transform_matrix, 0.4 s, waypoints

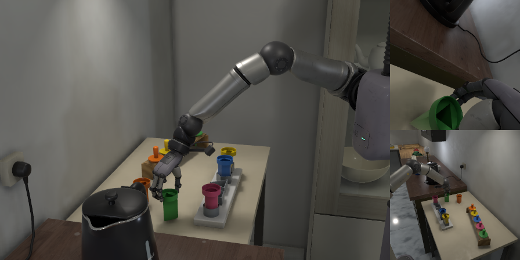R 633 -56 83, 0 0 -100, 81 59 0, 46, tips 13 9 104, 20 68 105, 6 68 105, -8 34 54. Base. Camera 651 1008 658, -8 -94 -34, -100 10 -2
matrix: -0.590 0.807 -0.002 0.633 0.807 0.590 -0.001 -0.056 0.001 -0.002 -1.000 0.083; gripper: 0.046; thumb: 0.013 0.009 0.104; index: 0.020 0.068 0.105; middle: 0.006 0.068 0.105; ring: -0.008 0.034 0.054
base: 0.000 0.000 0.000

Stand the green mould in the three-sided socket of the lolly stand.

matrix: -0.303 0.953 -0.003 0.599 0.953 0.303 0.000 -0.078 0.001 -0.002 -1.000 0.126; gripper: 0.031; thumb: 0.014 0.024 0.102; index: 0.019 0.059 0.104; middle: 0.006 0.060 0.103; ring: -0.008 0.034 0.051
